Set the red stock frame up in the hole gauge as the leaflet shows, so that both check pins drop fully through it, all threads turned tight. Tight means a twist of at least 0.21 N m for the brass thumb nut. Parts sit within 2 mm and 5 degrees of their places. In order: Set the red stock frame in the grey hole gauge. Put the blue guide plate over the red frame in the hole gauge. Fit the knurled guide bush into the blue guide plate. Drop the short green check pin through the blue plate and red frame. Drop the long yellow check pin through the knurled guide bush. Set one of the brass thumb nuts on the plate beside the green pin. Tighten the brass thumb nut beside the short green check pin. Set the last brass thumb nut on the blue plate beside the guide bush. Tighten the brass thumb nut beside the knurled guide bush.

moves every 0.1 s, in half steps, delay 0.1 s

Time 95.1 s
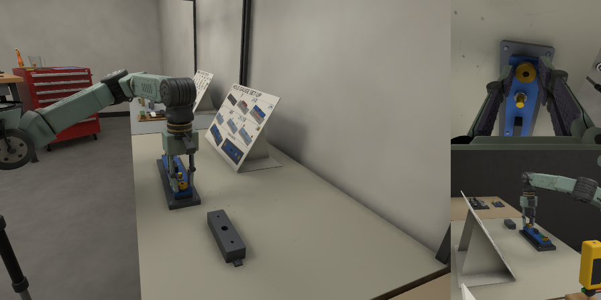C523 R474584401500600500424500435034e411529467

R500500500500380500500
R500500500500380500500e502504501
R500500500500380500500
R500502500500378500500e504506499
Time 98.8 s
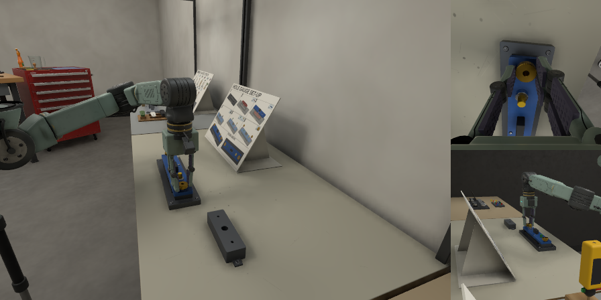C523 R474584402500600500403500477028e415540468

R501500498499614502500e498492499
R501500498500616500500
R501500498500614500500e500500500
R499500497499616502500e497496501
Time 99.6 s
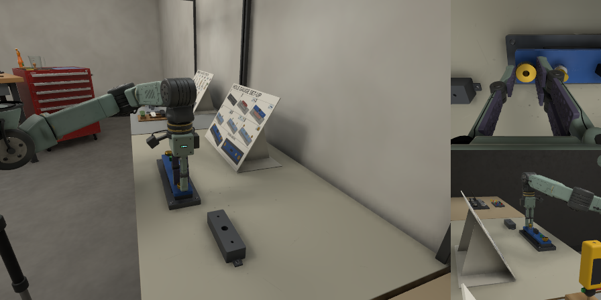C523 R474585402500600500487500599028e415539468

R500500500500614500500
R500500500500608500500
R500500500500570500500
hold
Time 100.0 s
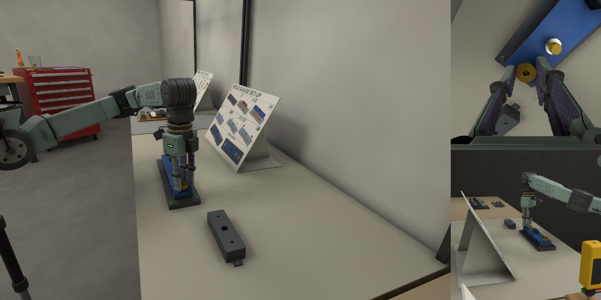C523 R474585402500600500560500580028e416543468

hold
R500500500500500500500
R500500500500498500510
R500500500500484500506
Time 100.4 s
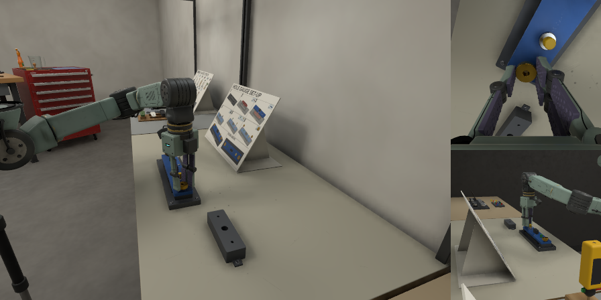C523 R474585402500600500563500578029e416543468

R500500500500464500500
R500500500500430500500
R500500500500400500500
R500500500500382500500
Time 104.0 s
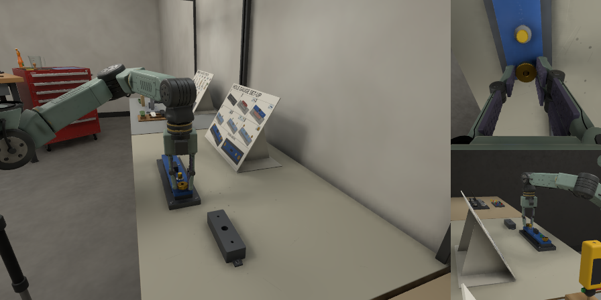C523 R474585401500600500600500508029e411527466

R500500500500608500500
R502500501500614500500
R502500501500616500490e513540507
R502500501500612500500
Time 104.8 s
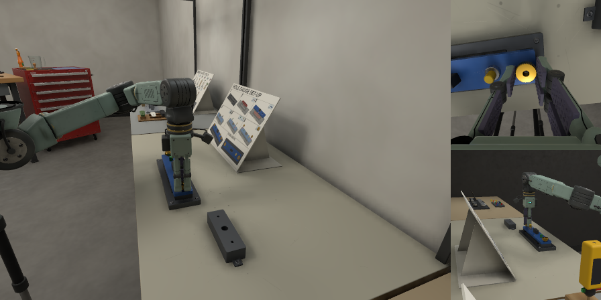C523 R474585402500600500502500400028e415540468

R503502499498614499500
R501502498500614500500e502506501
R501500498500614500500e498494499
R501502498500614500500
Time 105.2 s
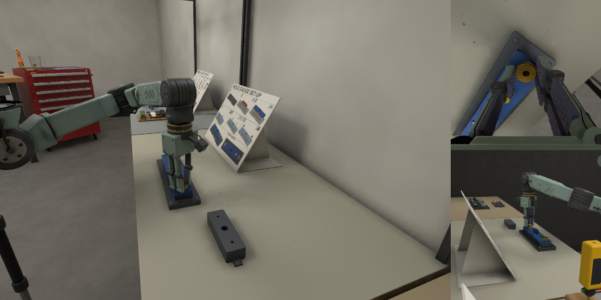C523 R474585402500600500428500431028e415539468

R501502498500614500500e502506501
R501502498500614500500e498492499
R501502498498614499500
R501502498499614502500e502506501
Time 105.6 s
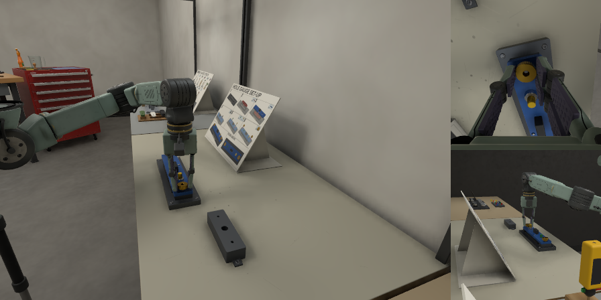C523 R474585402500600500400500507028e415539468

R501502498499616502500e498494499
R501502498500616500500
R501502498500614500500e502506501
R500502500500616500500e498494499
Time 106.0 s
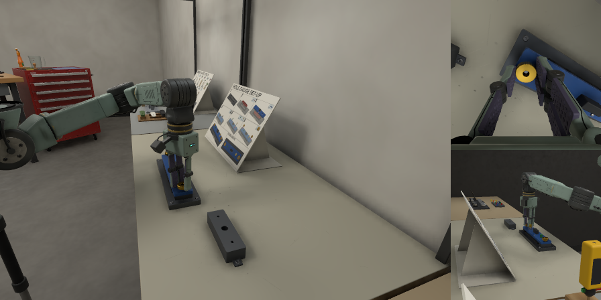C523 R474585402500600500438500578028e415540468

R500502500500614500500
R500502500500612500500
R500502500500616500500e500498500
R500502500500614500500e498490499
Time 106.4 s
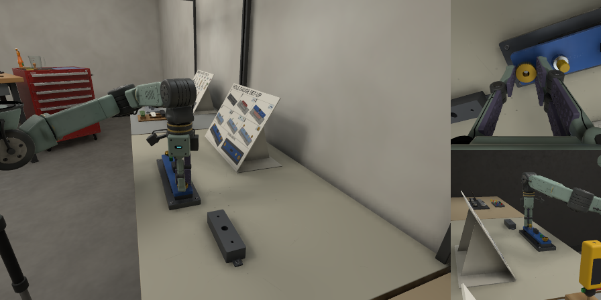C523 R474585402500600500516500599028e415540468

R500502500500606500500
R500502500500568500500
hold
hold
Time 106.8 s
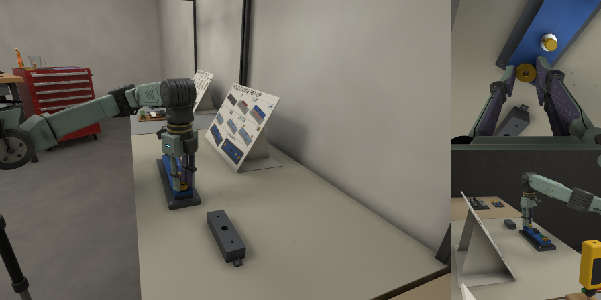C523 R474585402500600500562500578028e415541468

R500500500500500500500
hold
R500500500500498500510
R500500500500484500506
R500500500500464500500
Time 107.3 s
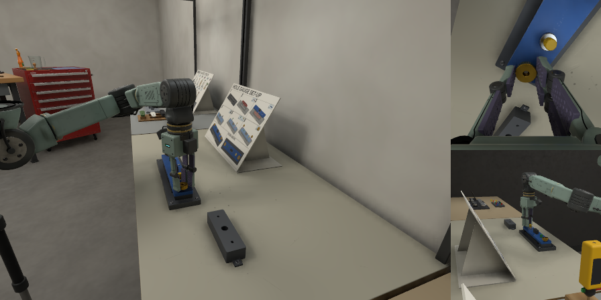C523 R474585402500600500559500581034e415541468

R500500500500430500500
R500500500500400500500
R500500500500386500500
R500500500500382500500
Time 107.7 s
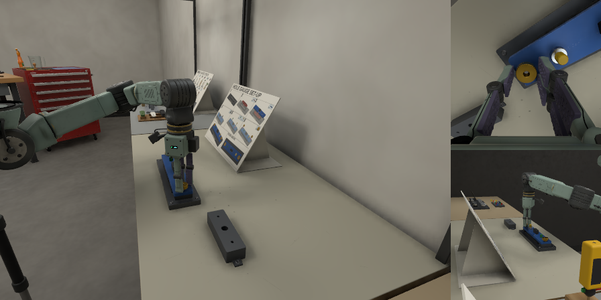C523 R474585401500600500498500600034e414536468

R500500500500382500500
R500500500500380500500e485460495
R500500500498382499500e488474498
R499498502500378500500e496494501
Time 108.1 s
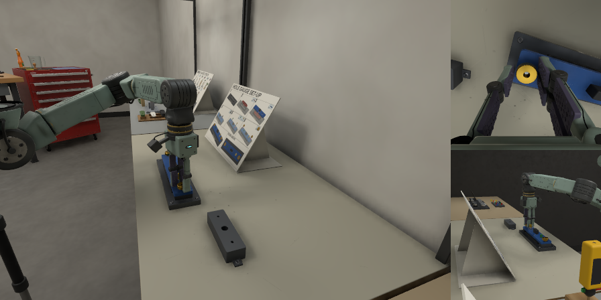C523 R474585401500600500423500564034e412530467

R500500500500380500500
R500500500500380500500e502504501
R500500500500382500500
R500500500500380500500e501508503
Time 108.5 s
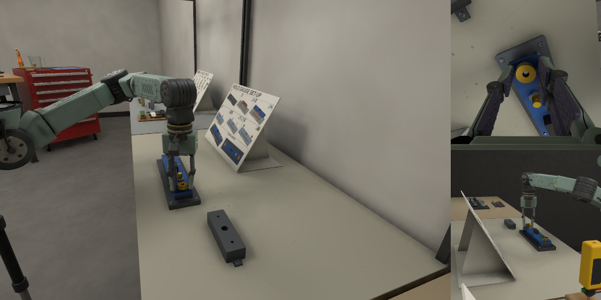C523 R474585401500600499402500483034e412529467

R500500500500378500500e500502500
R500500500500382500500e498496499
R500500500500382500500e500498500
R500500500500380500500
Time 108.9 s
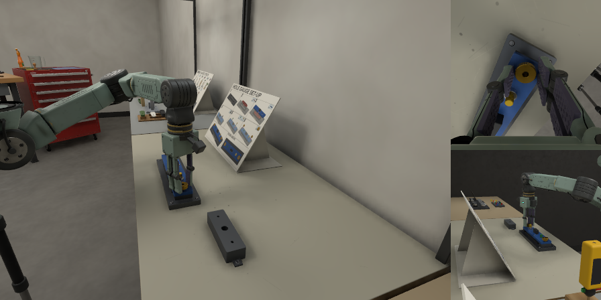C523 R474585401500600499451499413034e411529467

R500500500500380500500e502504501
R500498500502380501500e503502499
R500502500500382500500e504512501
R500500500500380500500e500500500
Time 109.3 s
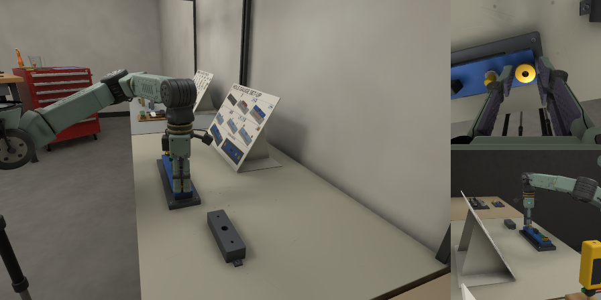C523 R474585401500600500534500406034e412530467

R500500500500380500500e500498500
R500498500502382501500e501496498
R500502500500382500500e503504499
R500500500500380500500e502506501
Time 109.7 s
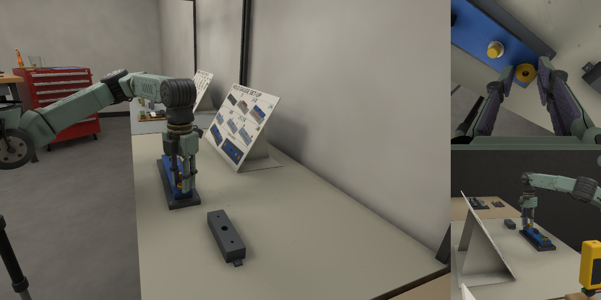C523 R474585401500600500594500465034e412530467

R500500500500380500500
R500500500500390500500
R500500500500428500500
hold
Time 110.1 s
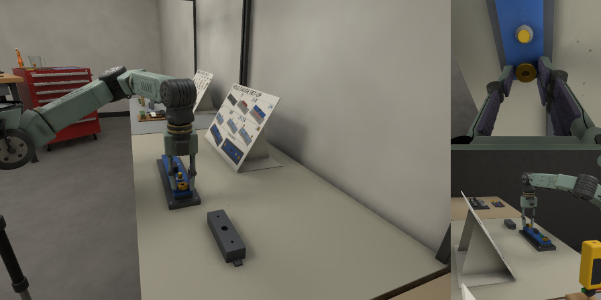C523 R474585401500600500593500537034e410526466

R500500500500496500500
hold
hold
R500500500500508500488
R500500500500520500500
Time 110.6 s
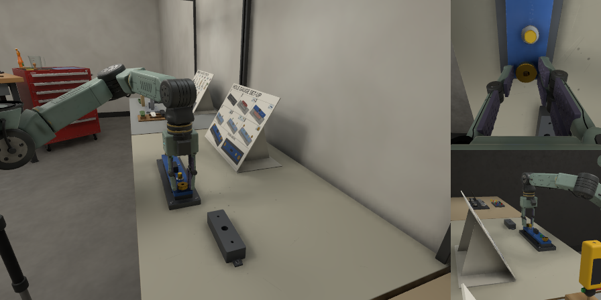C523 R474585402500600500593500537033e410526466

R500500500500546500500e506522506
R500500500500574500500
R500500500500596500500
R502500501500608500500
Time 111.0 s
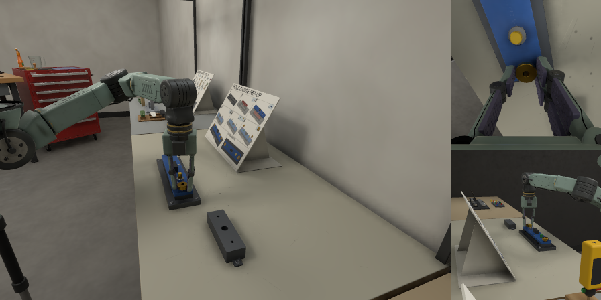C523 R474585402500600500599500490028e412531467

R502500501500612500490
R502500501500614500500
R503500499500616500500e511538504
R501500498500616500500
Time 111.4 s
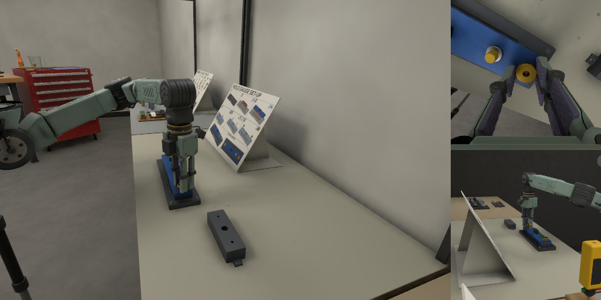C523 R474585402500600500559500420028e414537468

R501500498497614501500
R501500498499614502500e500498500
R501500498500616500500
R501500498498614499500e499504502
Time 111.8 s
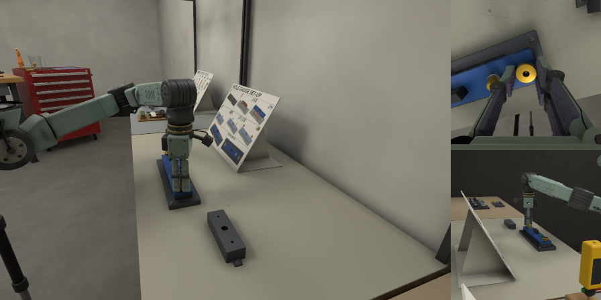C523 R474585402500600500481500402028e415540468

R501500498498616499500e498494499
R501500498498614499500
R501500498500614500500e502506501
R501500498500616500500e498492499
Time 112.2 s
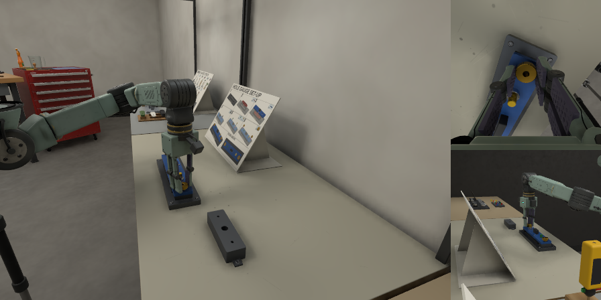C523 R474585402500600500414500449028e415540468

R501500498499612502500
R501500498499616502500e502506501
R501500498497616501500e497496501
R501500498498614499500
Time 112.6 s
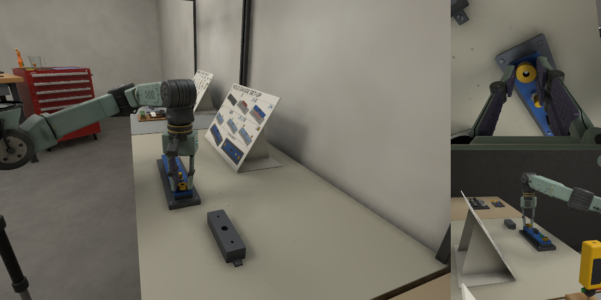C523 R474585402500600500404500529028e415539468

R500500500500614500500e502506501
R500500500500614500500e498492499
R500500500500616500500
R500500500500616500500e503506499
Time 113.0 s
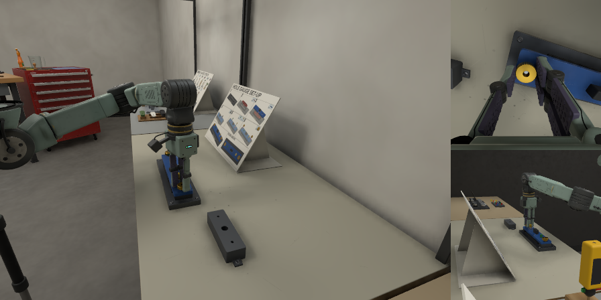C523 R474585402500600500456500590028e415540468

R500500500500618500500e498494499
R500500500500614500500
R500500500500612500500
R500500500500606500500
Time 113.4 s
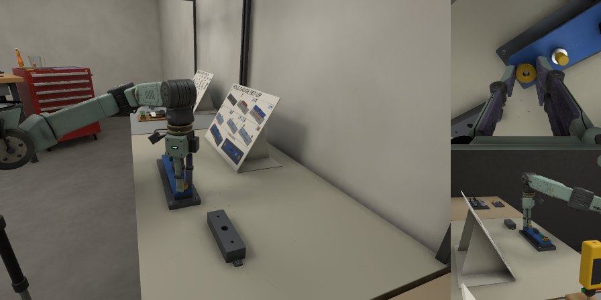C523 R474585402500600500536500593028e415541468

R500500500500570500500
R500500500500528500500
hold
hold
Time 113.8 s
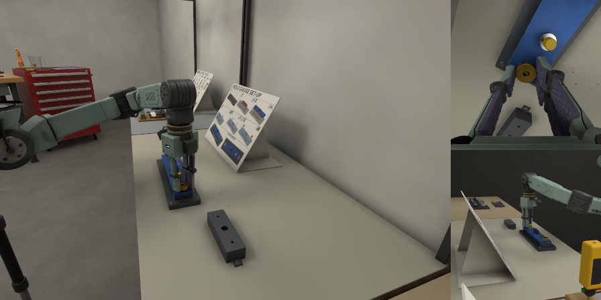C523 R474585402500600500564500577028e416543468

R500500500500484500510
R500500500500462500506
R500500500500428500500
R500500500500400500500
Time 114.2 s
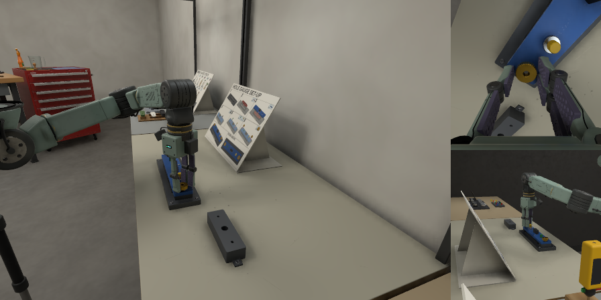C523 R474585401500600500541500591034e415542468

R500500500500384500500e487466500
R500500500500380500500
R500500500500380500500
R500500500500382500500
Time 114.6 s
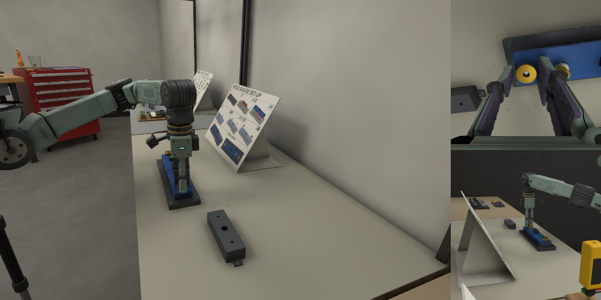C523 R474585401500600500458500591034e413535467

R501500503500382500500
R500498500500382500500
R500500500500382500500e496494501
R500500500501380498500
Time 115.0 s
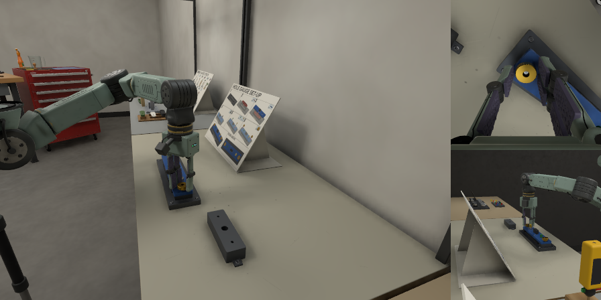C523 R474585401500600500404500527034e412529466

R500502500500380500500e501508504
R500498500500382500500e499502502
R500500500500380500500e503510503
R500500500500380500500e500500500
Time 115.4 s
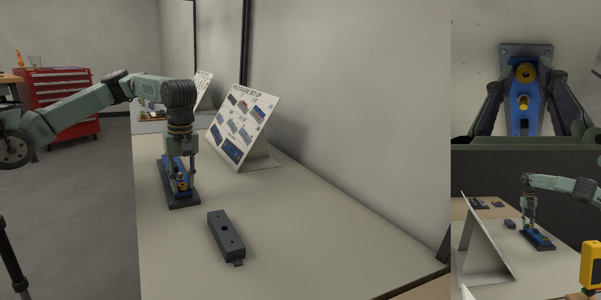C523 R474585402500600500417500444034e412530467

R500500500500380500500e496490499
R500500500500380500500e501498498
R500500500500380500500
R500500500500382500500e502506501
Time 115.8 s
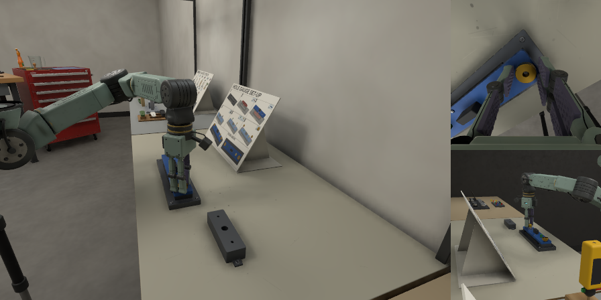C523 R474586401500600499490499401034e411529467

R500498500502382501500e503502499
R500500500500380500500e502506501
R500500500500382500500e500500500
R500502500500388500500
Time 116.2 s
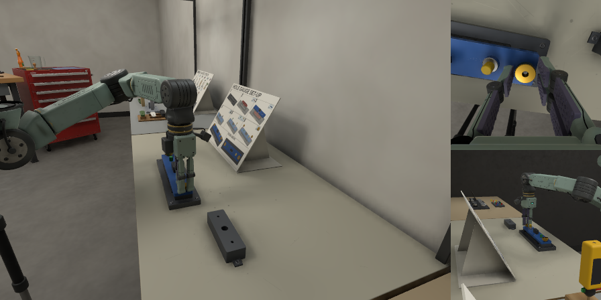C523 R474585402500600499569500428034e411530467

R500500500500428500500
R500500500500472500500
hold
R500500500
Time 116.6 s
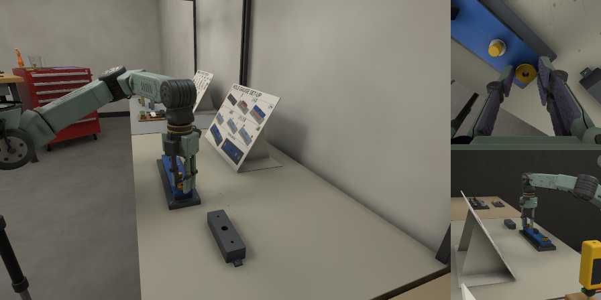C523 R474586402500600499588500453034e411527466

R500500500500502500466
R500500500500508500500
R500500500500520500500
R500500500500546500500
R501500498500574500500
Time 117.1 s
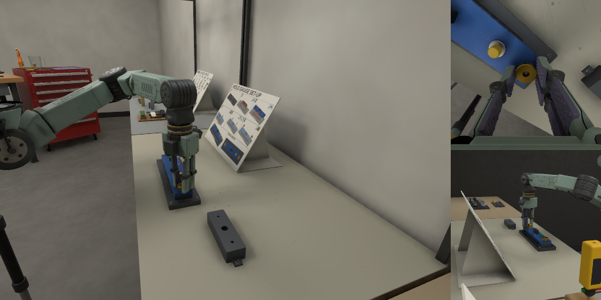C523 R474586402500600500583500444029e411528466

R501500498500596500500
R501500498500606500500e513538507
R501498498500610500500
R501498498498612499500
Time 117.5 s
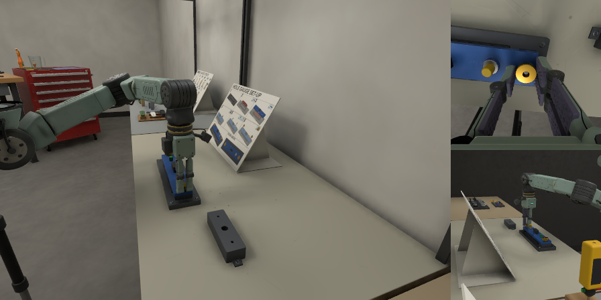C523 R474586402500600500527500404028e413535468

R501498498498614499500
R501498498498614499500
R501498498498614499500e503504499
R501498498498614499500
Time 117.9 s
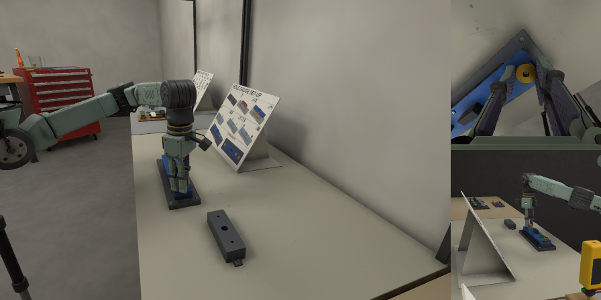C523 R474586402500600500449500414028e415539468

R501498498499616502500
R501498498499614502500e500500500
R501498498498614499500e496488501
R500498500498612499500
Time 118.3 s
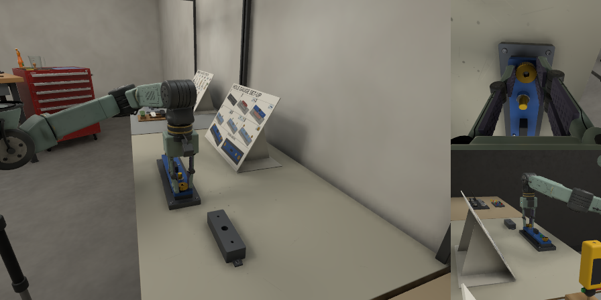C523 R474586402500600500402500480028e415539468

R500498500500614500500e500500500
R500498500500616500500e499492497
R500498500500616500500
R500498500500616500500e500500500
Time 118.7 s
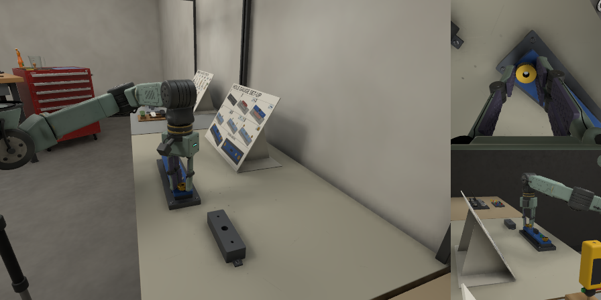C523 R474586402500600500418500558029e415540468

R500500500500616500500e498492499
R500500500500614500500
R500500500500614500500e504512499
R500500500500616500500e501496498
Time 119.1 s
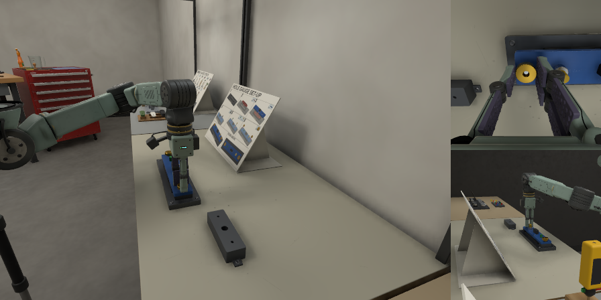C523 R474585402500600499487501599029e415541468

R500500500500616500500
R500500500500608500500
R501500498500572500500
R500500500
